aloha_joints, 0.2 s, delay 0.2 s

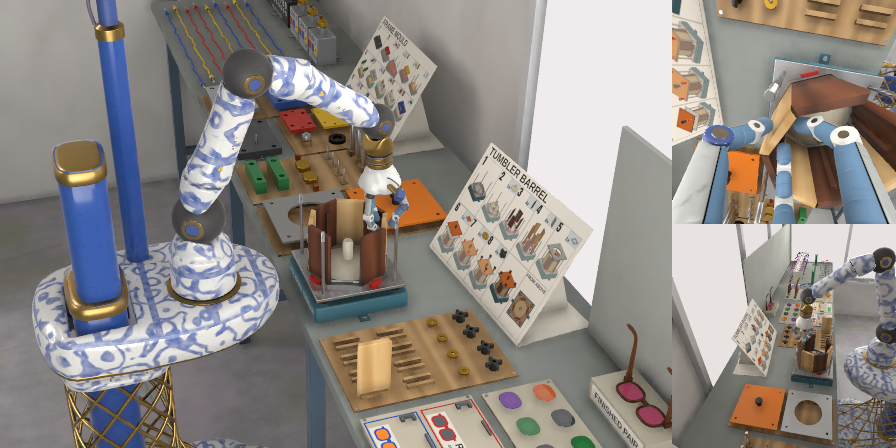R joints 26 14 30 114 -9 51 -150, 466 4 182, 6 1 -100, -93 37 -5, 28, tips 0 -23 146, 19 11 146, -19 11 146. Torso joints 540. Base. Camera -224 -1748 1349, 27 80 -53, 95 -32 0
[0.453, 0.248, 0.521, 1.983, -0.152, 0.889, -2.618, 0.20, 0.000, -0.023, 0.146, 0.019, 0.011, 0.146, -0.019, 0.011, 0.146, 0.540, 0.000, 0.000, 0.000]

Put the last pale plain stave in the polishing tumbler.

[0.502, 0.154, 0.513, 1.922, -0.084, 1.027, -2.658, 0.24, 0.000, -0.025, 0.146, 0.021, 0.013, 0.146, -0.022, 0.013, 0.146, 0.540, 0.000, 0.000, 0.000]
